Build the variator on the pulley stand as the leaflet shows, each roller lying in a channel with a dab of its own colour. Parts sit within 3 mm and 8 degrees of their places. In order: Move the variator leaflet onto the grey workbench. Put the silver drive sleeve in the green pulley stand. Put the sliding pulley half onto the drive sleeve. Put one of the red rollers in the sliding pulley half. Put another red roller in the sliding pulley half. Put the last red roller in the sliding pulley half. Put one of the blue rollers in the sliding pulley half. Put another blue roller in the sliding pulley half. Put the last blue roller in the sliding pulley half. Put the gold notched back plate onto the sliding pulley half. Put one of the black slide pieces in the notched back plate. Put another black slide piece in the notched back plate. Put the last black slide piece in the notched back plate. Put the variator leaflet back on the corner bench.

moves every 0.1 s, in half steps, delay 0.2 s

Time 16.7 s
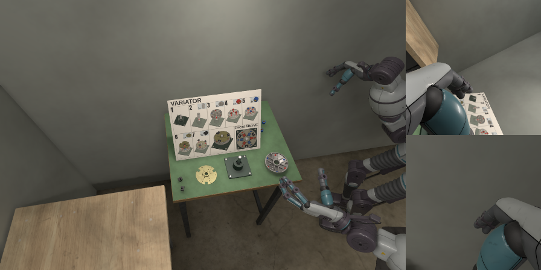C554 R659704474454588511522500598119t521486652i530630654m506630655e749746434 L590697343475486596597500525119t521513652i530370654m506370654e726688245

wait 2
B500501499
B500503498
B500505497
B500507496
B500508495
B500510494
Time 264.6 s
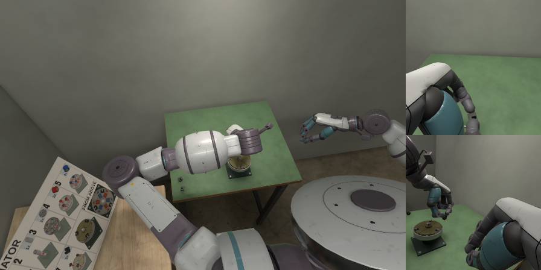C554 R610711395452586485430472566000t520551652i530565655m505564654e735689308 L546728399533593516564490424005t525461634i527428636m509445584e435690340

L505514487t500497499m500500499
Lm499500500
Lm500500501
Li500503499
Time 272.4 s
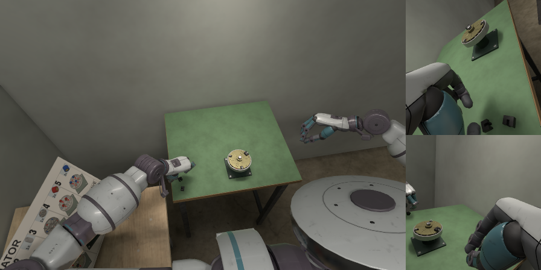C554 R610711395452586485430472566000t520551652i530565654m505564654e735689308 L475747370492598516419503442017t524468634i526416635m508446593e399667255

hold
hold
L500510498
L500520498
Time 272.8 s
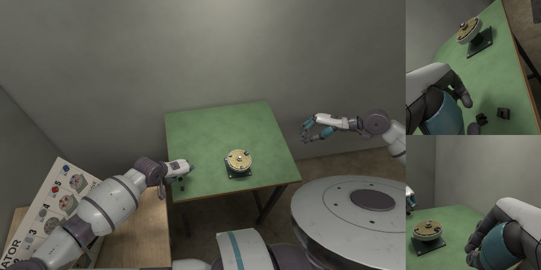C554 R610711395452586485430472566000t520551652i530565654m505564654e735689308 L474750369491598517417502444017t524468634i526416635m508446593e399667255

L500524498
L502520500500502500500
L502516498
L500512498
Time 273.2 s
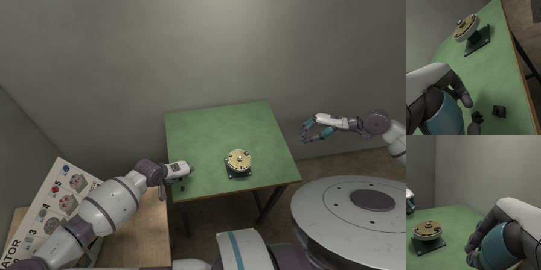C554 R610711395452586485430472566000t520551652i530565654m505564654e735689308 L474753369491598517417502444017t524468634i526416635m508446593e399667256

hold
L500502500
hold
hold
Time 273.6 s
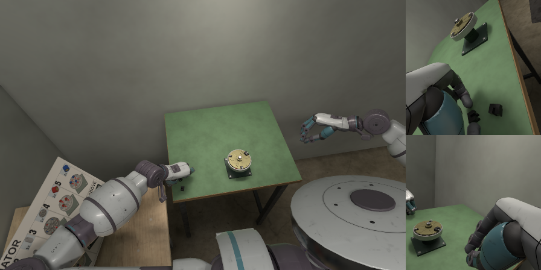C554 R610711395452586485430472566000t520551652i530565654m505564654e735689308 L474755369491598517417502445017t524468634i526416635m508446593e399668256

Lt500496500i500503500
Lt500495500i500505500
L502498500
Li501505500
Li501505500
Lt500499499i501505500
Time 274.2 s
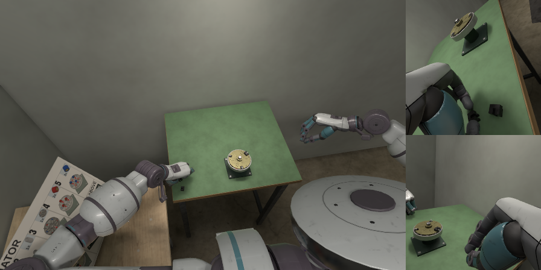C554 R610711395452586485430472566000t520551652i530565654m505564654e735689308 L474755369491598517417502445010t524464634i526421635m508446593e399668257

Lt500498499i500505500
Lt500497500i500505500
Lt500496500i500505500
Lt500501500i500501500
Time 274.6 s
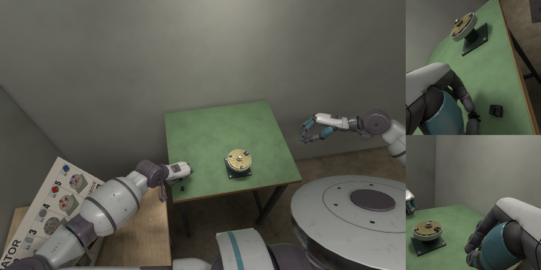C554 R610711395452586485430472566000t520551652i530565654m505564654e735689308 L474755369491598517417502445005t524462633i527427635m508446593e399668257

Lt500498499i500502498m500500498
Lm500501496
Lt500496499i500504499
L500502500m500500496
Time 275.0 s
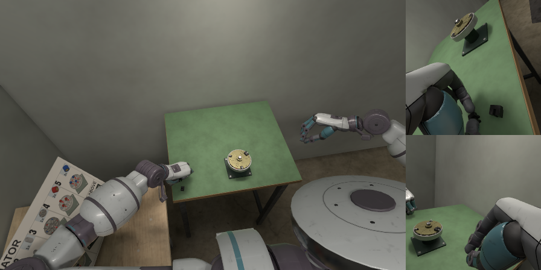C554 R610711395452586485430472566000t520551652i530565654m505564654e735689308 L474755369491598517417502445005t524462633i527428635m508446592e399668257

Li501504499m500500496
Lm500500496
hold
Lm500499497
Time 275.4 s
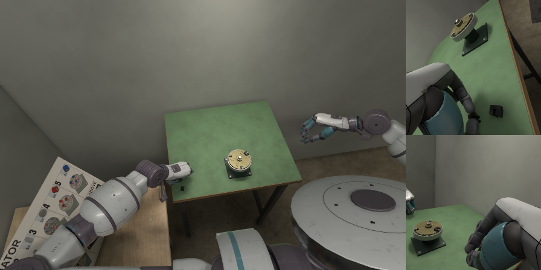C554 R610711395452586485430472566000t520551652i530565654m505564654e735689308 L474755369491598517417502445004t524461633i527428636m508446586e399668257

hold
Ri500497500 L500500500
L500494500
Rt501503500i500497499 L503486503
Rt501503500 L508476502
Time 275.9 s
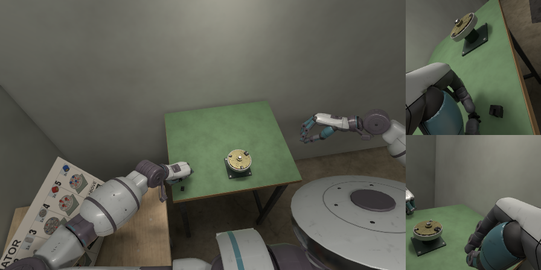C554 R610711395452586485430472566000t520551652i530565655m505564654e735689308 L474755369491598517417502445005t524461633i527428636m508445583e399668257

L514470501498502500500
L522464501498504500500
Rt501502499 L530462503496506499500
L541460501497506497500
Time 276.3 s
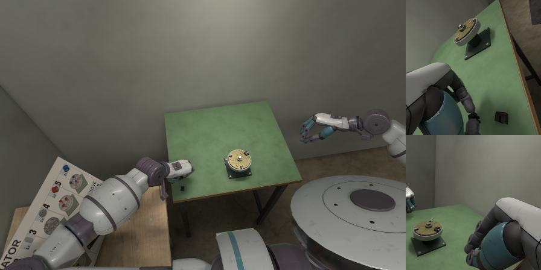C554 R610711395452586485430472566000t520551653i530565655m505564654e735689308 L476750369492598516416502446005t524461633i527428636m508445583e399668257

L551458501495508497500e499498533
L562460500495510497500e500496543
L569460502495512497500
L580464502494514499500
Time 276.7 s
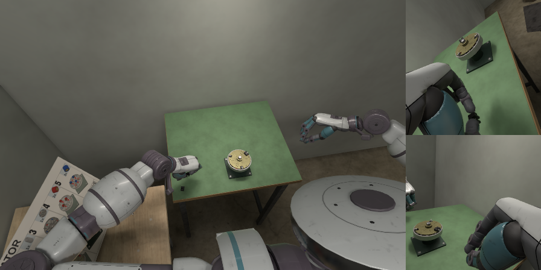C554 R610711395452586485430472566000t520551652i530565655m505564654e735689308 L485742369494599514414502450005t524461633i527428636m508445583e399668261

L589464504496516499500
L599464506498516500500
L607466508498518498500
L612470511500518498500
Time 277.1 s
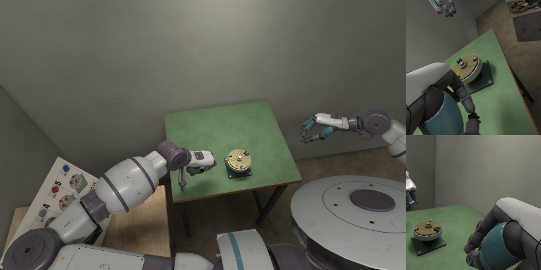C554 R610711395452586485430472566000t520551652i530565655m505564654e735689308 L502734370496599512409501458005t524461633i527428636m508445583e400668274

L613476516504518501500e533506616
L607484516506516501500e540500614
L599490516506516501500
Ri500498499 L585498513506512499500
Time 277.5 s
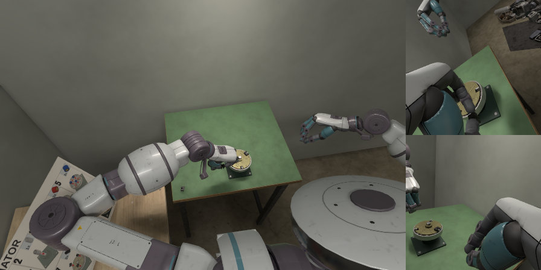C554 R610711395452586485430473566000t520551652i530565655m505564654e735689308 L524728373497599513405501470005t524461633i527428636m508445583e405670296

L569506512508510500500t502496499
L548516507506506499500
L530520503504504501500
L515514499
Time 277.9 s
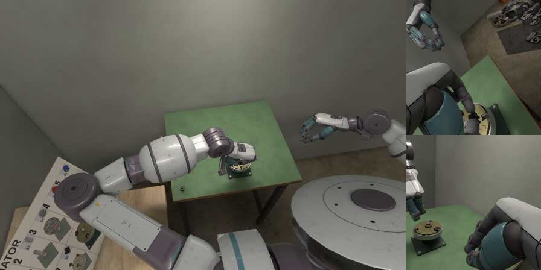C554 R610711395452586485430473566000t520551652i531565655m505564654e735689308 L541729376498598518402501478005t524461634i527428636m508445583e413672314

hold
hold
hold
L499504504496500501500
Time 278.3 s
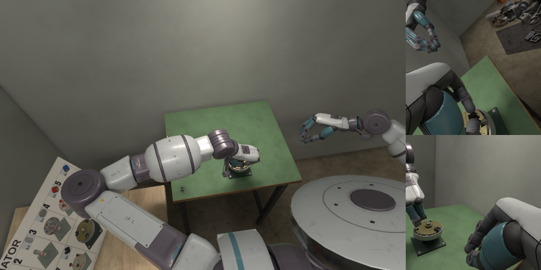C554 R610711395452586485430472566000t520551652i531565654m505564654e735689308 L544731376497598518402501479005t525461634i527428636m508445583e415674319

L501506506489502502500
L501506506487502501500
L501506504489502502500e507492514
L501508504491502502500
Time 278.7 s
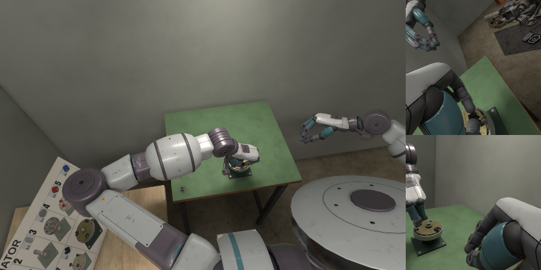C554 R610711395452586485430472566000t520551652i531565654m505564654e735689308 L544732376497599514402500480005t525461634i527428636m508445583e416674320

L502508502
L500506500
hold
hold
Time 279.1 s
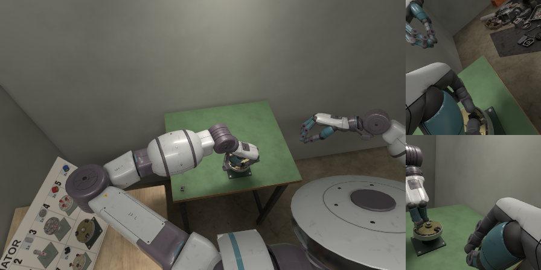C554 R610711395452586485430472566000t520551652i531565654m505564654e735689308 L544733377496599509402498481005t525461634i527428636m508445583e418673322

hold
L500502500496500501500
L502502500491500502500
L502504502491502502500
L500506502
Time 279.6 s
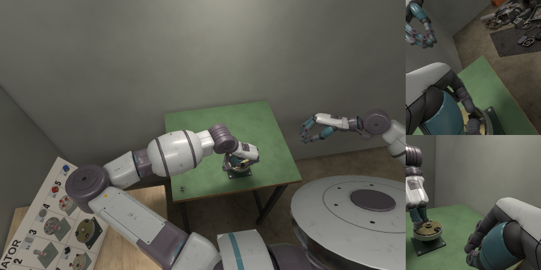C554 R610711395452586485430472566000t520551652i531565654m505564654e735689308 L544733376496600508402498481005t525461634i527428636m508445583e418673322

L498508500
L500506498
L500504498
L500504500
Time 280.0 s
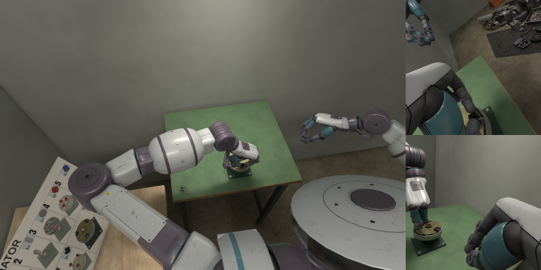C554 R610711395452586485430472566000t520551652i531565654m505564654e735689308 L544735377495600505402496482005t525461634i527428636m508445583e419673324

L500506500
L500508500
L500510500
L500512500
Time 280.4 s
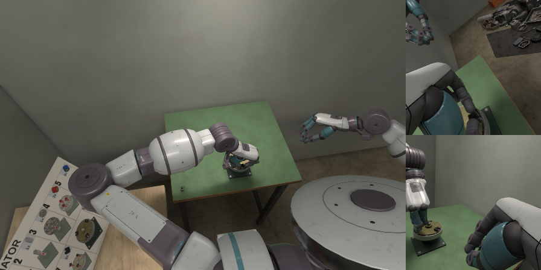C554 R610711395452586485430472566000t520551652i531565654m505564654e735689308 L544736376495600505402496482005t525461634i527428636m508445583e419674324

L500510500
hold
hold
hold
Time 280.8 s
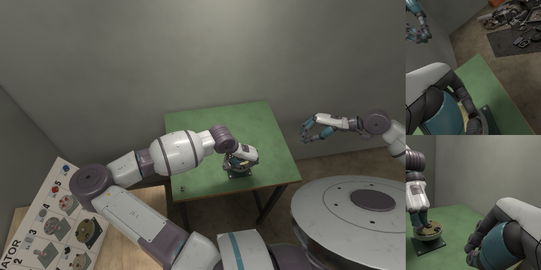C554 R610711395452586485430472566000t520551652i531565654m505564654e735689308 L544738376495600505402496482005t525461634i527428636m508445583e419675324

Lt500498499i500502499
Lt501500500i500501500
Lt500501500i500499500
hold
Lt500502500i500498500
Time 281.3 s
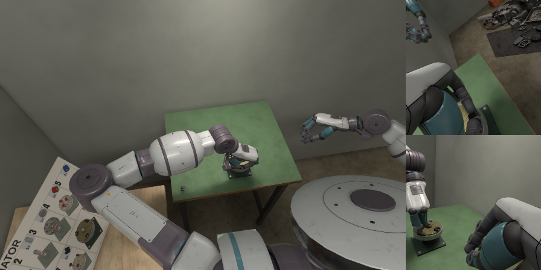C554 R610711395452586485430472566000t520551652i531565654m505564654e735689308 L544738376495600505402496482005t525462634i527428636m508445583e419675324

Lt500502500i500496500m500500502
Lt499505500i499492500m500501505
Lt499505500i499492499m500500507
Lt499502499m500500507
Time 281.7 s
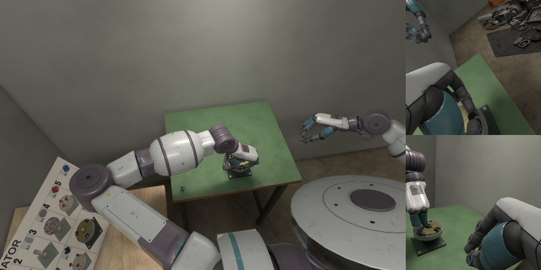C554 R610711395452586485430472566000t520551652i531565654m505564654e735689308 L544738376495600505402496482007t525463634i527426636m508445583e419675324

hold
Lt500498500m500500503
Lt500499500
hold
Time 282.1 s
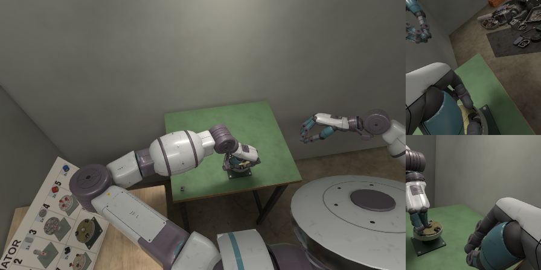C554 R610711395452586485430472566000t520551652i531565654m505564654e735689308 L544738376495600505402496482014t524466633i526418635m508446591e419675324

L500496500
L500490500
L500484500
L500480500
L500478502
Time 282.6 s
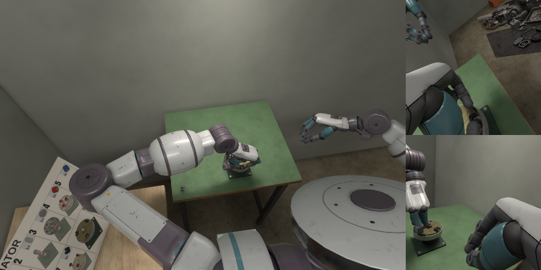C554 R610711395452586485430472566000t520551652i531565654m505564654e735689308 L544737376495600505402496482013t524465633i526418635m508446593e419675324

L500480502
hold
hold
hold
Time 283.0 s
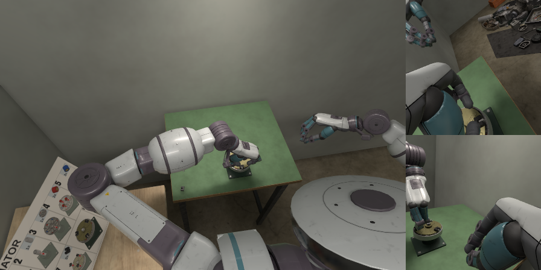C554 R610711395452586485430472566000t520551652i531565654m505564654e735689308 L544732376495600505402496482013t524465633i526418635m508446593e419673324

hold
L490486500498494500500t500502500i499498500
L478470499497488497500e483480476
L452468495495478493500t500502500e466482443
L428478490492470490500e454486416
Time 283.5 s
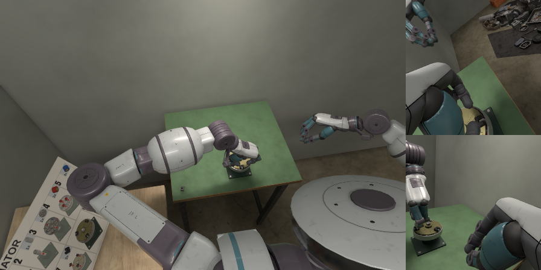C554 R610711395452586485430472566000t520551652i531565654m505564654e735689308 L543731376495600504402496479015t524466633i526417635m508446593e418673323

L407494485491460488500e446496387
Rt501503500 L397502483491454488500e442494368
L394512480491452488500e450496361
L397518476492452490500e458492361
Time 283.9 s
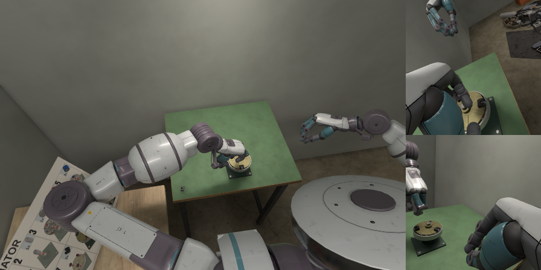C554 R610711395452586485430472566000t520551652i531565654m505564654e735689308 L528727374502600498410501457016t524467633i525416635m508446593e409670308

Ri499497499 L399522477494450490500
Rt501502499 L399524475494448490500
Rt501501499 L400528473494448492500
L402530471495448495500
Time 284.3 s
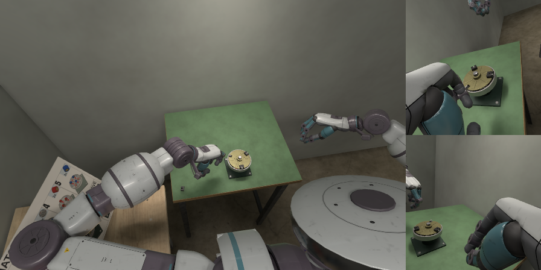C554 R610711395452586485430472566000t520552653i530566655m505564654e735689308 L507731369511599496430505429016t524467633i525416635m508446593e401668280

Rt501502499 L408532471495448497500
L412534472495448497500
L422536474495450497500
L432538474494454499500
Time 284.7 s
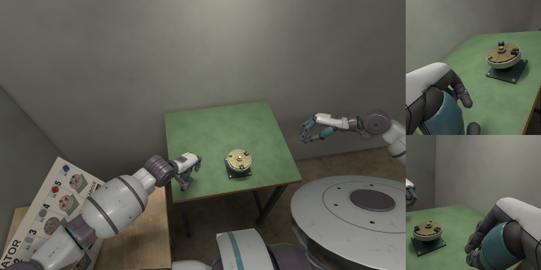C554 R610711395452586485430472566000t520551652i530565655m505564654e735689308 L488737363517598497460504408016t524467633i525416635m508446593e399666255

L450538478494462501500
L463538483494468501500
L482536490496478501500
L495532497498488502500
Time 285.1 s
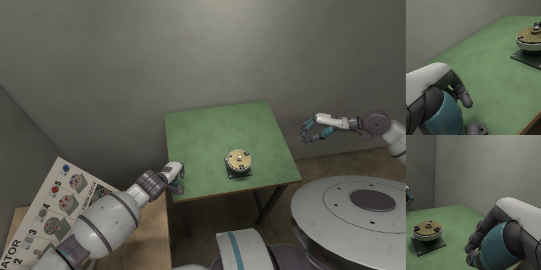C554 R610711395452586485430472566000t520551652i530565655m505564654e735689308 L475744358519598498490500401016t524467633i525416635m508446593e400662241

L502518500
L500508500
hold
Ri500498500
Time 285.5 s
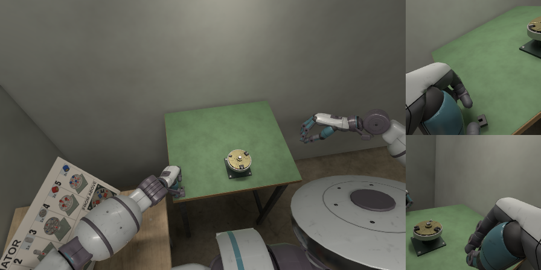C554 R610711395452586485430472566000t520551652i530565655m505564654e735689308 L474750357519598498498499400016t524467633i525416635m508446593e400663241

hold
L506504499500498500500
L515514499500496500500
Ri500498499 L517520498500496500500
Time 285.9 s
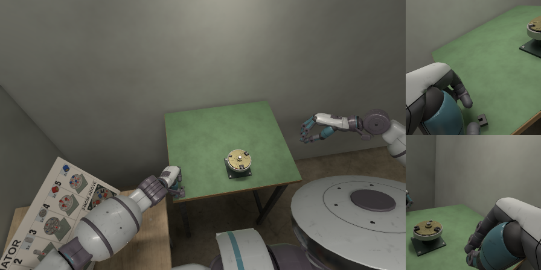C554 R610711395452586485430472566000t520551652i530565655m505564654e735689308 L474750357519598498498499400016t524467633i525416635m508446593e400662241

L513522497500496500500
L509518498
L504516499
L500510500
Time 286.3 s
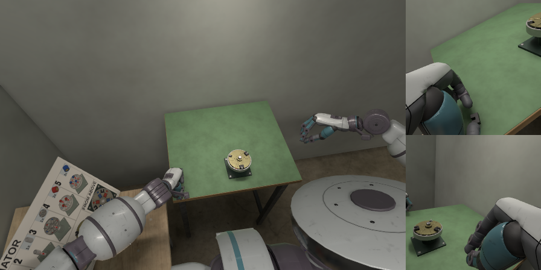C554 R610711395452586485430472566000t520551652i530565655m505564654e735689308 L477753357519598499501499400016t524467633i525416635m508446593e400664244

hold
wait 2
L502500500t500497500i500503500
Lt500495500i501505500
hold
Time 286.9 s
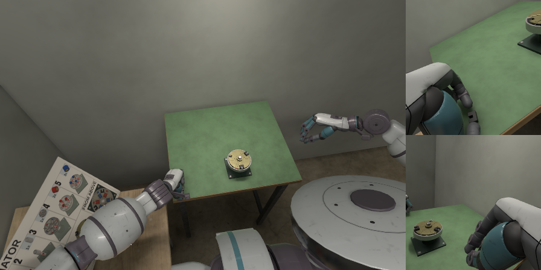C554 R610711395452586485430472566000t520551652i530565655m505564654e735689308 L477755357519598499501499400016t524467633i525416635m508446593e400664245

Li501505500
Li500505500
Lt500499500i500505500
Lt500498500i500505500
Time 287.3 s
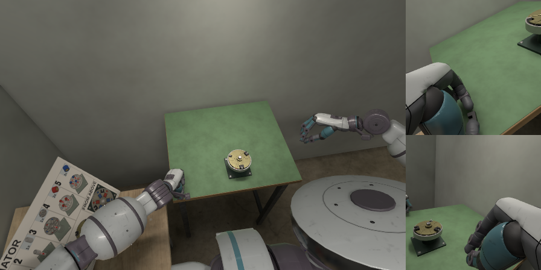C554 R610711395452586485430472566000t520551652i530565655m505564654e735689308 L477755357519598499501499400009t524463633i526421635m508446593e400664245

Lt500497500i501505500
Lt500496500i501505500
Lt500500499i500501500
Lt500498498i500502498m500500498
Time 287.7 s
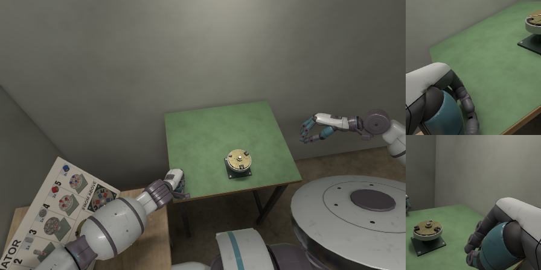C554 R610711395452586485430472566000t520551652i530565655m505564654e735689308 L477755357519598499501499400005t524461633i527427636m508446593e400664245

Lm500501496
Lt501496499i501504498
Lm500500496
Lm500500496
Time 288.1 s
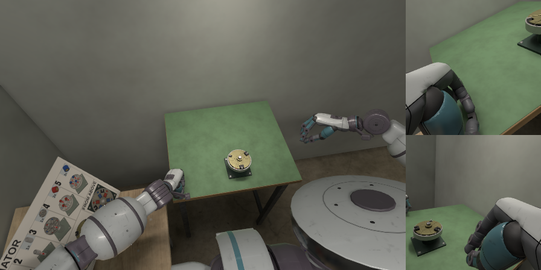C554 R610711395452586485430472566000t520551652i530565655m505564654e735689308 L477755357519598499501499400005t524461633i527427635m508446591e400664245

Lt500496499m500500496
hold
Lm500499497
hold
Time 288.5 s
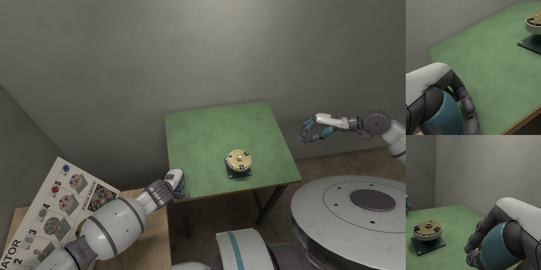C554 R610711395452586485430472566000t520551652i530565655m505564654e735689308 L477755357519598499501499400004t524461633i527428636m509446586e400664245

hold
L502494500
L505488503500502500500
L510482509498504500500
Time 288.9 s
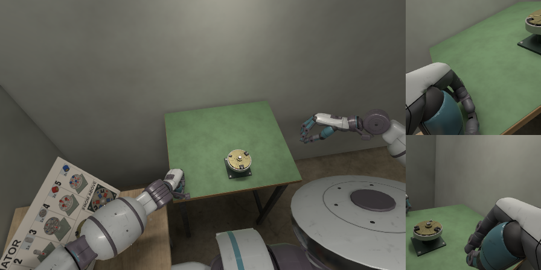C554 R610711395452586485430472566000t520551652i530565655m505564654e735689308 L477755357519598499501499400005t524461633i527428636m509445583e400664245

L515480514497506497500
L522476519497510497500
L530474523497512495500
L537474527495514495500
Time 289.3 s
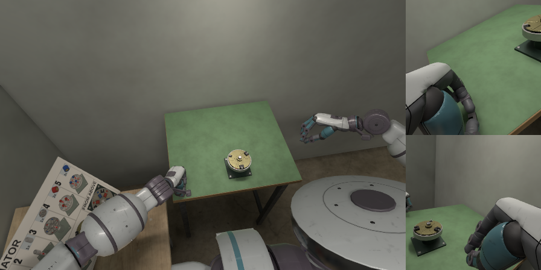C554 R610711395452586485430472566000t520551652i530565655m505564654e735689308 L479751359520598497498497400005t524461634i527428636m509445583e399665247

L540474530495514495500
L549472536495516497500
L555470539495516497500e499508576
L562470541495516497500
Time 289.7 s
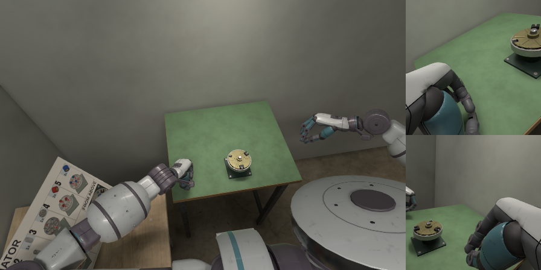C554 R610711395452586485430472566000t520551652i530565655m505564654e735689308 L487746364523597492488494401005t524461634i527428636m509445583e399667255

L566468544497516497500
L576468546498516498500
L579464549500514500500
L585464550502510500500e524504610
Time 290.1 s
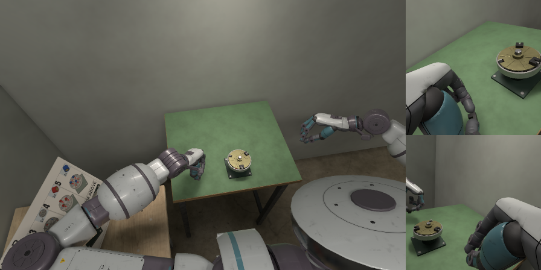C554 R610711395452586485430473566000t520551652i530565655m505564654e735689308 L500740372523596486476492403005t524461634i527428636m509445583e400669272

L585466548504508501500e529502607
L581470547507506504500e532502602
L575474542509502504500e534500592
L566482536509500504500
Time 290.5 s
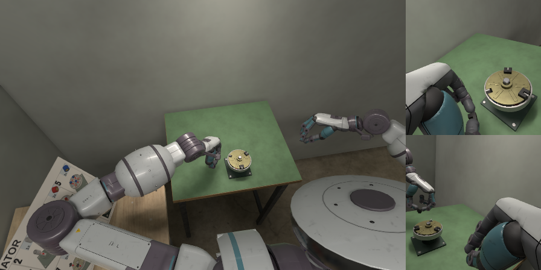C554 R610711395452586485430473566000t520551652i530565655m505564654e735689308 L517733383522597485469493405005t524461634i527428636m509445583e404670293

L555490527509498504500
L541502518507498504500
L526510510506498501500
L513510505
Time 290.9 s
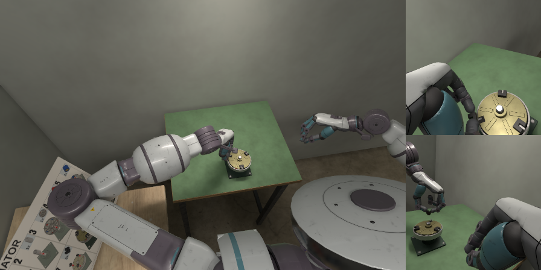C554 R610711395452586485430473566000t520551652i530565655m505564654e735689308 L529730390518598491470497405005t524461634i527428636m509445583e411671310

hold
L500500500
hold
hold
